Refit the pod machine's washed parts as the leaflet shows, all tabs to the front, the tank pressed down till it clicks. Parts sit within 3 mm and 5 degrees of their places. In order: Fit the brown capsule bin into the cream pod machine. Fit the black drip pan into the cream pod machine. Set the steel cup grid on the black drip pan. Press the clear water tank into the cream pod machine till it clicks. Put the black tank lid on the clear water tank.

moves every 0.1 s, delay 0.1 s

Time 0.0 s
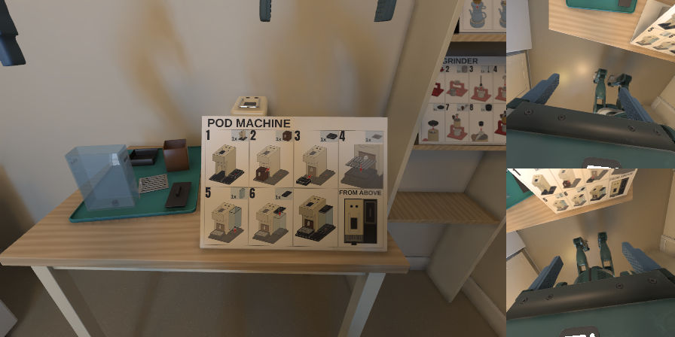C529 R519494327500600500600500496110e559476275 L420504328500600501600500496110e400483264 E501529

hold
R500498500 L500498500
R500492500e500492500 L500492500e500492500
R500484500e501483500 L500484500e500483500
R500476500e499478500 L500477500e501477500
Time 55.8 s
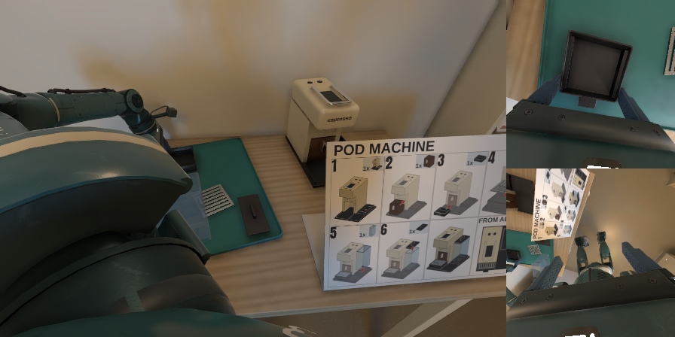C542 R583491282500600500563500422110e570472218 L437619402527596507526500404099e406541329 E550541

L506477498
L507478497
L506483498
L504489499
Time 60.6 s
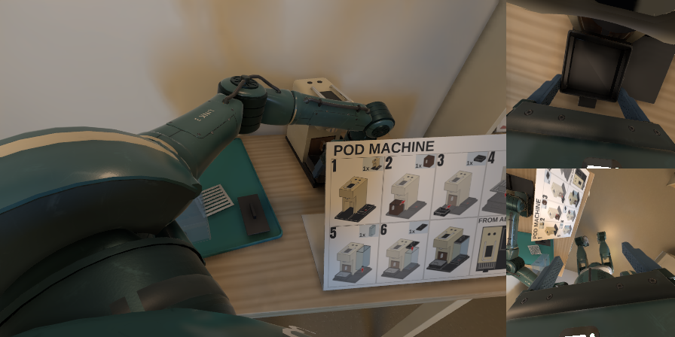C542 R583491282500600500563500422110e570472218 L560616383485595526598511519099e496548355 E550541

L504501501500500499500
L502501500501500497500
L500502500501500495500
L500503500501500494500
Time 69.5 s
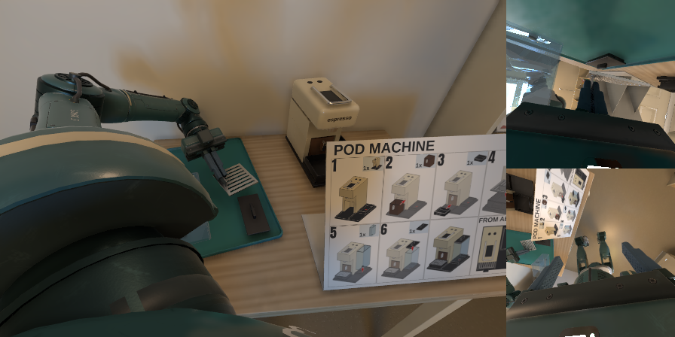C542 R583490282500600500563500422110e570472218 L488604368552547429581500559003e427545348 E550541

L557492502501487499500e507499506
L558492503500486499500e508498505
L558492504500484500500
L558494504500481500500
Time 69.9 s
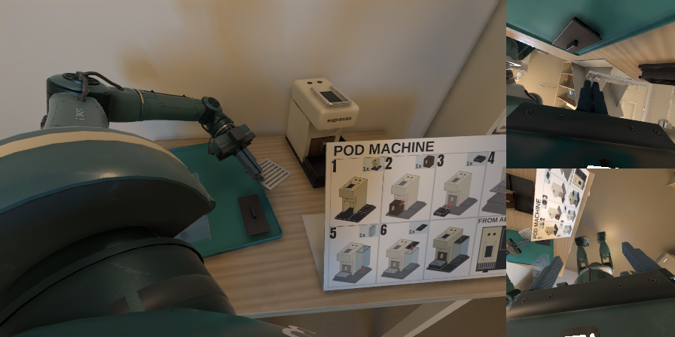C541 R583491282500600500563500422110e570472218 L512601368564547440568500573003e431545351 E550541

L558498506500476500500
L557503508501472500500
L552507511501469500500
L547510512501468500500
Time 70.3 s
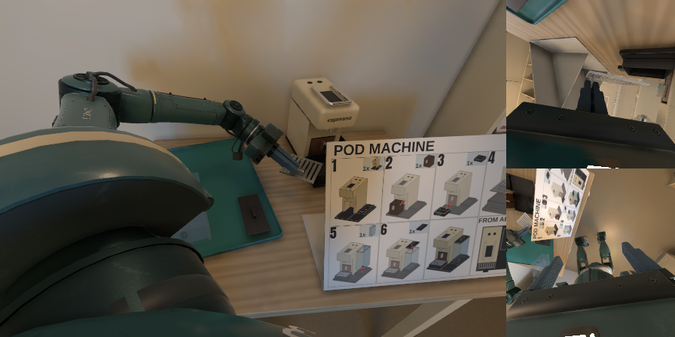C542 R583491282500600500563500422110e570472218 L536600371581547466539500592003e433546352 E550541

L540511513500469500500
L534510513500471500500
L525507512501476500500
L517504510501483499500
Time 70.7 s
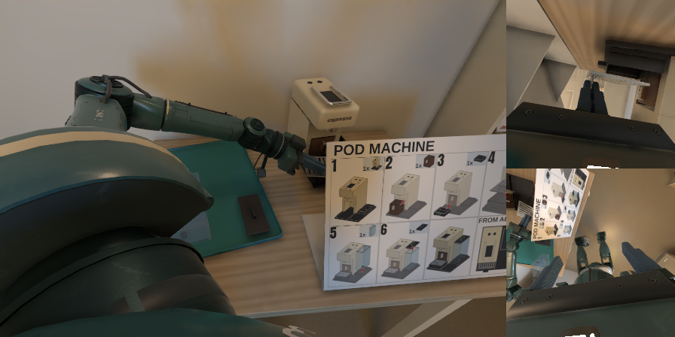C542 R583491282500600500563500422110e570472218 L551604375588548498502501600003e437547354 E550541

L512503510501487499500
L508505512500491500500
L506506514
L503507511
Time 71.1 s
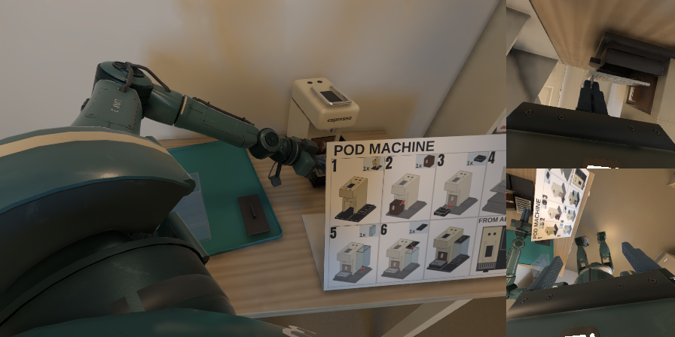C541 R583491282500600500563500422110e570472218 L557605380587547517481500598003e445542357 E550541

hold
L500500501501500500500
hold
hold
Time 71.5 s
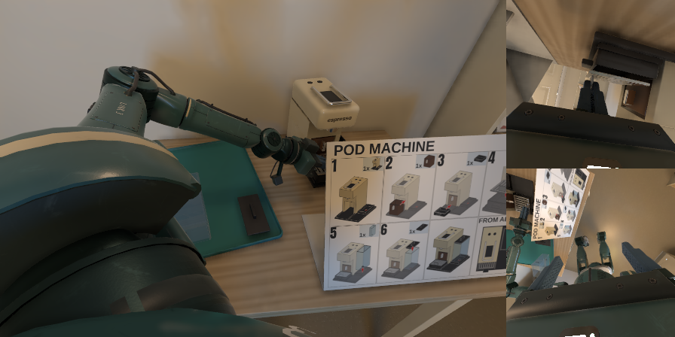C541 R583491282500600500563500422110e570472218 L557607382586547517481499598003e446545357 E550541

hold
hold
L501499501499500499500
L502499502499500498500
L501499503498500497500
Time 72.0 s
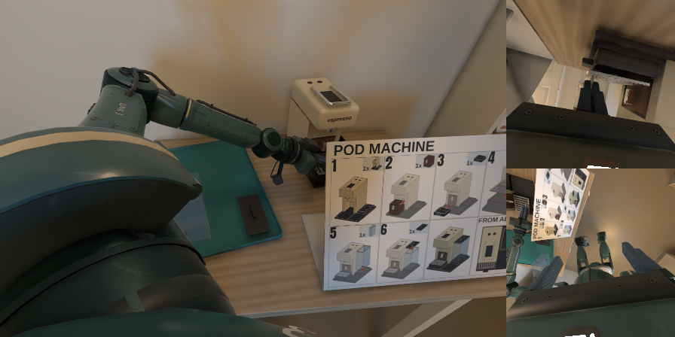C541 R583491282500600500563500422110e570472218 L558607383587546517481500598003e446545357 E550541

L501499503498500497500
L500499503499500497500
L501499502499500497500
L501499503498500497500
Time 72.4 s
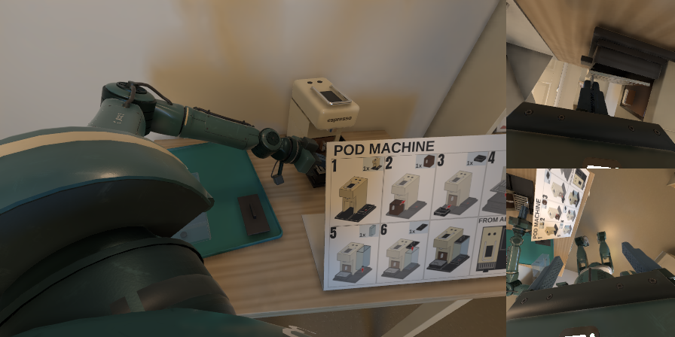C541 R583491282500600500563500422110e570472218 L558607384589543516481504598003e444552355 E550541

L502498503498500497500
L501499503498500497500
L501499502499500497500
L501503501
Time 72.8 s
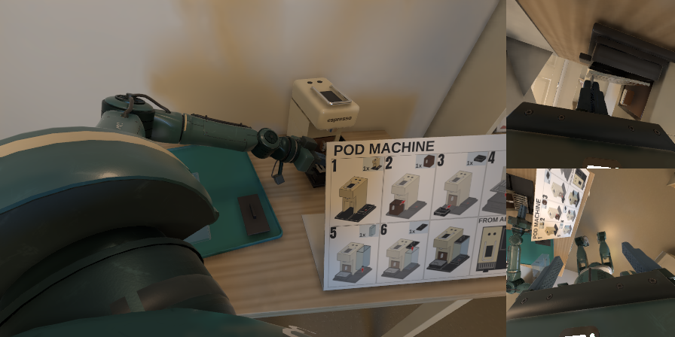C541 R583491282500600500563500422110e570472218 L559606385591540514481507598003e443556354 E550541

L500506500
L498505502
L495502503
L496501503500500501500
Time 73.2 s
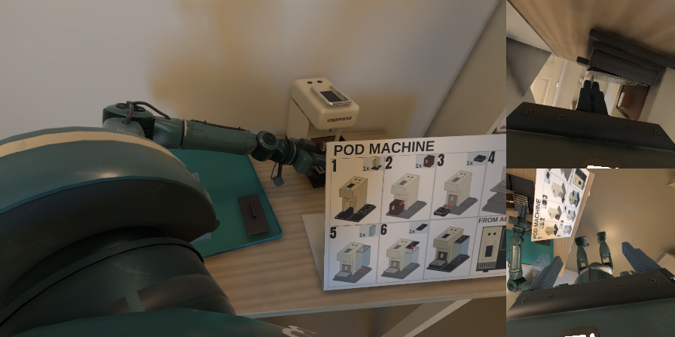C542 R583491282500600500563500422110e570472218 L559608385591539514482507598003e443560353 E550541

L498502502501500502500
L500503502502500503500
L500504501502500503500
L500504501502500503500
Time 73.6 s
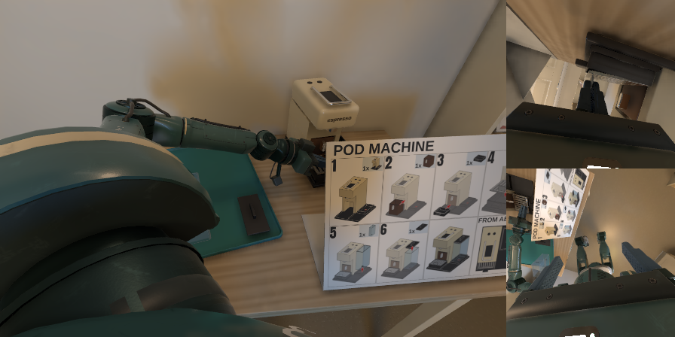C541 R583491282500600500563500422110e570472218 L558609386590542514482505598003e443558354 E550541

L500504501503500503500
L501504501503499503500
L501503501502499503500
L501503501501500502500
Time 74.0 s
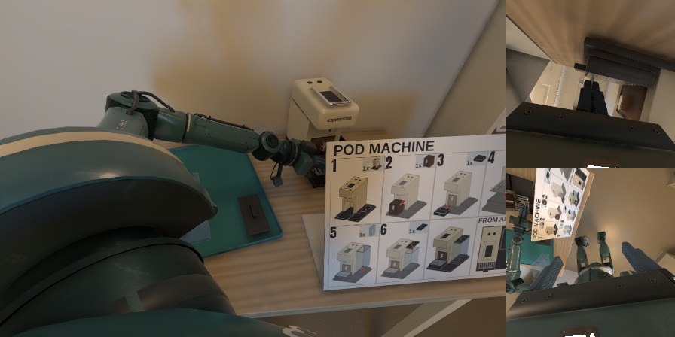C541 R583491282500600500563500422110e570472218 L558611385588545516481502598003e445555355 E550541

L501503501501500502500
hold
L501500501
L500500501501500500500
